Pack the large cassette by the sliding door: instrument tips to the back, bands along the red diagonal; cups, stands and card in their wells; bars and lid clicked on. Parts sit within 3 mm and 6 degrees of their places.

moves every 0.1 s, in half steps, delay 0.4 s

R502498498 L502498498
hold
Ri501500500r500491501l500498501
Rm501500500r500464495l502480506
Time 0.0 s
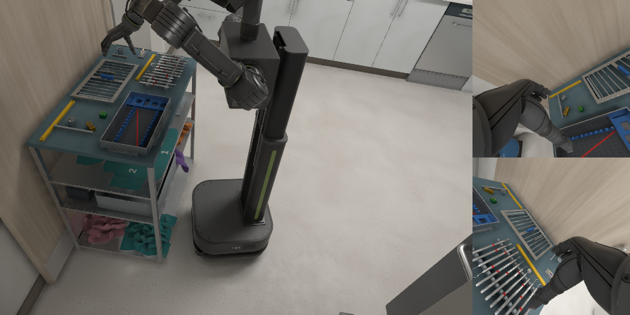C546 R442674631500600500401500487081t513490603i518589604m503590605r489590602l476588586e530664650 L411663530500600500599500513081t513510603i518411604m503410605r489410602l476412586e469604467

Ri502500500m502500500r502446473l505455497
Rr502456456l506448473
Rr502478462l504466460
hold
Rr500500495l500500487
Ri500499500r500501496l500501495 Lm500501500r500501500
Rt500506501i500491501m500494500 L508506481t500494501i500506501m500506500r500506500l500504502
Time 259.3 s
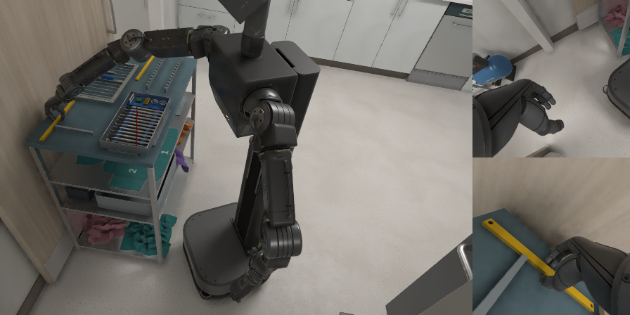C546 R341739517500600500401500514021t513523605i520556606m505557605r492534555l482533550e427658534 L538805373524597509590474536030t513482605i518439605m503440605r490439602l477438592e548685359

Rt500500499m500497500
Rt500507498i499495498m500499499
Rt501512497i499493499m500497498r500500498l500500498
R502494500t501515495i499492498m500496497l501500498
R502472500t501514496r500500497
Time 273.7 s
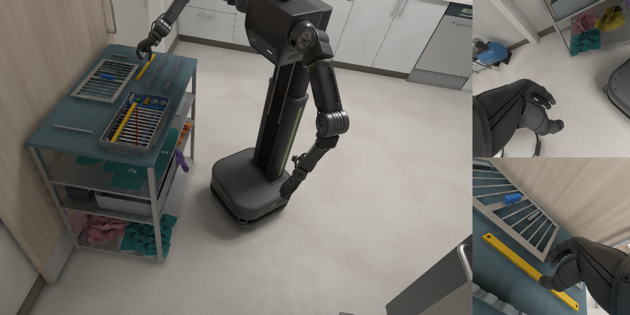C546 R410729633500600500402500518026t513520605i520559605m505558605r492534555l482532550e473644679 L596805492521597514580474554030t513482605i518439605m503440605r490439602l477438592e609685480

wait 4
R502514500e491498492
R504528503e487502485
R503540505
R502540502
R501530504
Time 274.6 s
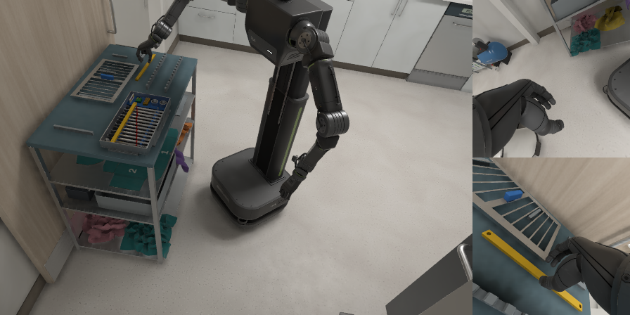C546 R410731633500600500402500518025t513520605i520559605m505558605r492534555l482532550e472645678 L596805492521597514580474554030t513482605i518439605m503440605r490439602l477438592e609685480

Rt500503500i500497500m500497500
Rt500506500i500495500m500495500
hold
Rt500506500i500495500m500495500
R502500500t500506500i500495500m500495500
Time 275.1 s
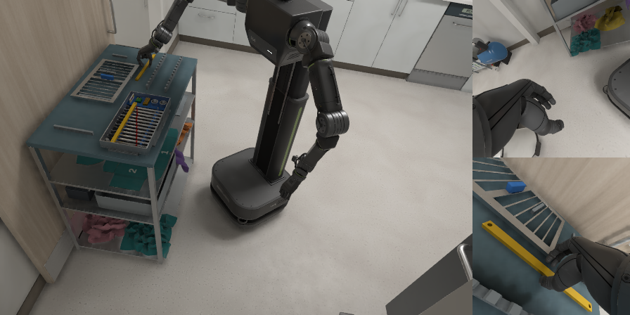C546 R410738633500600500402500518025t513520605i520559605m505558605r492534555l482532550e470646674 L596805492521597514580474554030t513482605i518439605m503440605r490439602l477438592e609685480

Rt500506500i500495500m500495500
Rt500507499i500495500m500495500
Rt500505498i500498499m500499499
Rt500509497i499497498m500497498r500500499l500501499
Rt501514495i499495498m500495497r500500497l501500498
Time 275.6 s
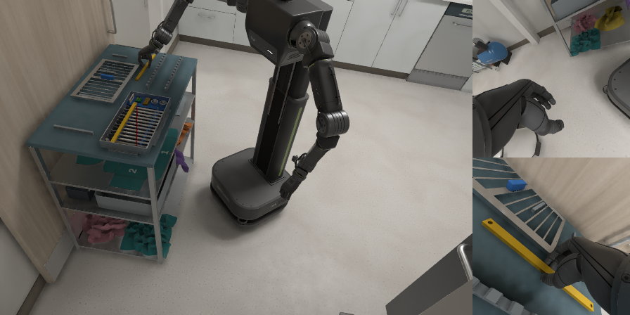C546 R410738633500600500402500518013t513526605i520552605m505552605r492534555l482532550e470646674 L596805492521597514580474554030t513482605i518439605m503440605r490439602l477438592e609685480

R500496502t501514495i499494498
R500472502l501500498
R502442498r500500498l500500498
R505416485t501512496m499494497r500500498l500500498
R511408465r500500498l500500498
